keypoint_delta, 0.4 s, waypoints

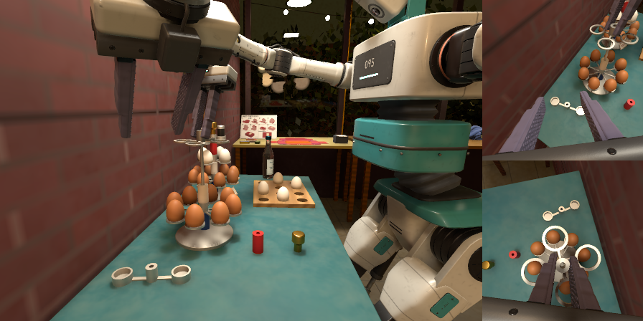R -101 62 624, -17 94 -30, -87 0 49, 21. L -123 23 352, -37 71 60, 85 0 53, 59. Base. Camera 339, 0 21 98, 100 1 0

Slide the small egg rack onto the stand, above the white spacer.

R500551500483500510519500490 L500500500 B500500500
